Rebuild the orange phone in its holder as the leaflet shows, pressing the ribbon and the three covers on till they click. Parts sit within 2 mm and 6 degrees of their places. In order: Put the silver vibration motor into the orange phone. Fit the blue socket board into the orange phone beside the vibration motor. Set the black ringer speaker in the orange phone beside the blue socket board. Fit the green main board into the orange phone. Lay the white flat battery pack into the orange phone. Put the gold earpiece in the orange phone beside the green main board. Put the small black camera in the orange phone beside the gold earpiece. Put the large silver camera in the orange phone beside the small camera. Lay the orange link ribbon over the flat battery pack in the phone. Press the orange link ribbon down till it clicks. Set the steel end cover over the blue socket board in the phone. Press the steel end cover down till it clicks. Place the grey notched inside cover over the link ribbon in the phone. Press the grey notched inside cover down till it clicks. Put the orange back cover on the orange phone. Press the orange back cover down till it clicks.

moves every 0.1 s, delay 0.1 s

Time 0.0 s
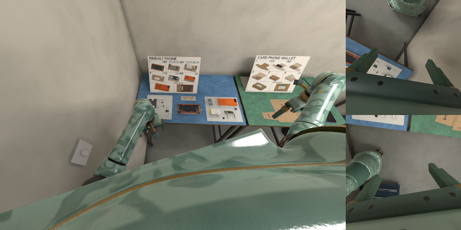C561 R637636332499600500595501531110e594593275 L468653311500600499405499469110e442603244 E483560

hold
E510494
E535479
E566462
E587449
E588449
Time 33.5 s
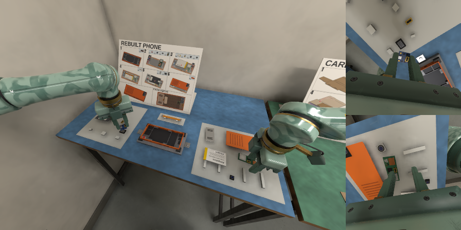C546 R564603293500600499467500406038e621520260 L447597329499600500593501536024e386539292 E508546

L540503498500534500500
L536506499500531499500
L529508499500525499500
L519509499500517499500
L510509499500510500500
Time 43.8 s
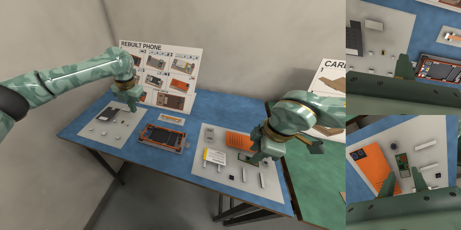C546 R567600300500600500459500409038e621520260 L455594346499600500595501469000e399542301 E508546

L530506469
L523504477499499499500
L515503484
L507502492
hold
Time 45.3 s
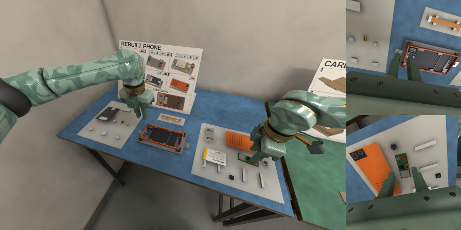C546 R567600300500600500459500409038e621520260 L462591339500600500595500470018e401540302 E508546

L458502541
L463505536501501501500
L469507530501502501500
L478507522
L486506514
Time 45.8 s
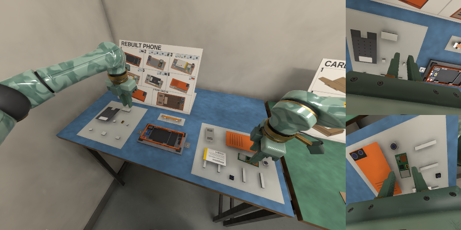C546 R567600300500600500459500409038e621520260 L443593357500600499595500467018e399543300 E508546

L494503507
L498501502
L500500500500500500500
hold
hold
L508497493500500500482
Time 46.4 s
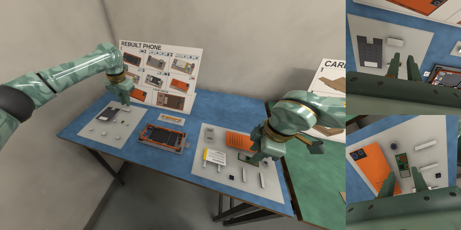C546 R567600300500600500459500409038e621520260 L441594360499600499594500467018e400544301 E508546

L518494485
L531496474500499500500
L541500466
L546505462500499500500
L546509462500499500500
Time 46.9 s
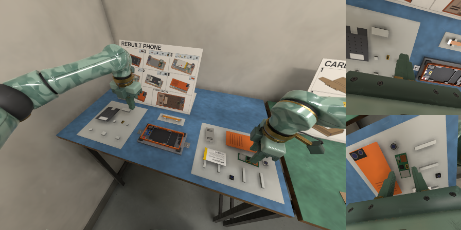C546 R567600300500600500459500409038e621520260 L452593351499600500595500468000e400543301 E508546

L541513467
L533514473500499499500
L524514480
L516514486499499500500
L508512492499499500500e505503502
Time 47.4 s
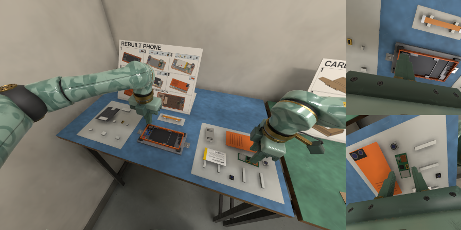C546 R567600300500600500459500409038e621520260 L472600336500600501595500470000e406546304 E508546

L504509497
L501504499
L500501499
hold
hold
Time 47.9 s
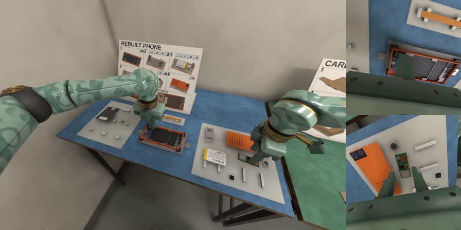C546 R567600300500600500459500409038e621519260 L474604334500600500596500470000e408547304 E508546

hold
L500501500
L500502500
L500502499
L500502499
L500502500
L500502500
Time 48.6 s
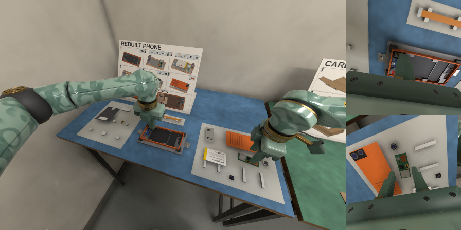C546 R567600300500600500459500409038e621520260 L474604334500600500596500470000e408547304 E508546

L499502500
L498502500
hold
L498501500
L498501500
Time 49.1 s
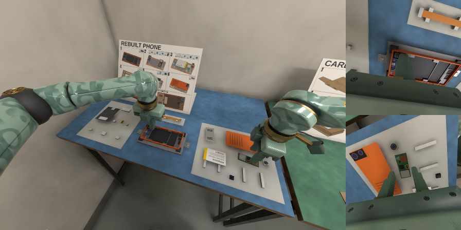C546 R567600300500600500459500409038e621520260 L474605334500600500596500470000e408548304 E508546

L498502500
hold
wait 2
L498498500
L498493499
L496484497
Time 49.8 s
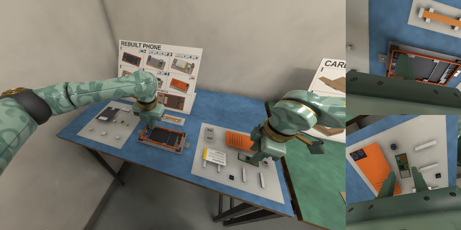C546 R567600300500600500459500409038e621520260 L473605334500600500596500470000e407548304 E508546

L494479494
L493482493
L493489494
L496495496
hold
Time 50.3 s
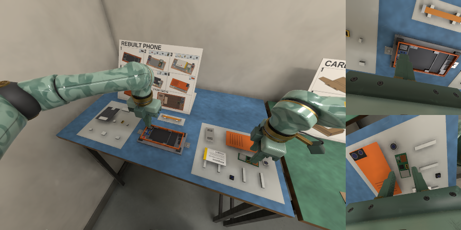C546 R567600300500600500459500409038e621520260 L470597332500600500596500470000e404543303 E508546

L500499499
L500499500
R500501500 L499498501
R499508500 L494493505
R499515499 L487488512500500500518
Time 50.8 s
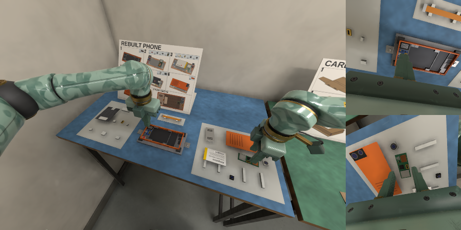C546 R567601300500600500459500409038e621520260 L470596332500600500596500470000e404542303 E508546

R499517499 L475488525500501500500
R500515500 L465491535
R500512500 L458495541500501500500
R499509500500501500500 L458499541500502500500
R499505499 L462502537
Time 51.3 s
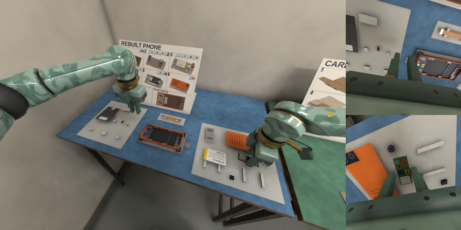C546 R567609300500600500458500409038e620523262 L454592347500600499595500469018e399541301 E508546

R500501500500500500488 L469504531
L478505522501501501500
L486505514
R500496499 L493503507
R498490500500501500497 L497501503501500500500
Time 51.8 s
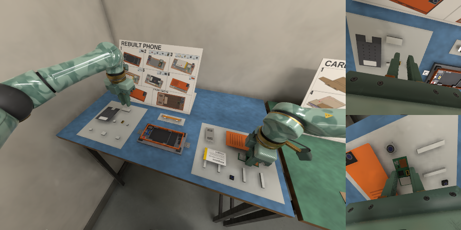C546 R567609300500600500458500409029e620524262 L441594360499600499594500467018e399543301 E508546

R490484503500504500500
R479482506500510500500 L500499499
R465483510500519500500
R454486513500527500500
R449489515500531500500e464496536
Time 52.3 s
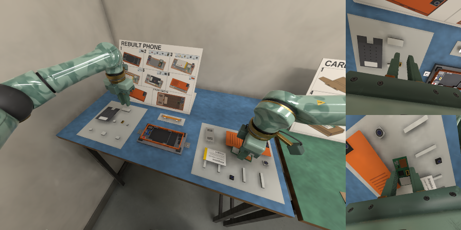C546 R556601303500600500441500419028e616521267 L440594360499600500594500467018e399543301 E508546

R448491515500532500500
R446493516501533501500
R447496515501532501500
R447497516501532501500
R447498516500532500500
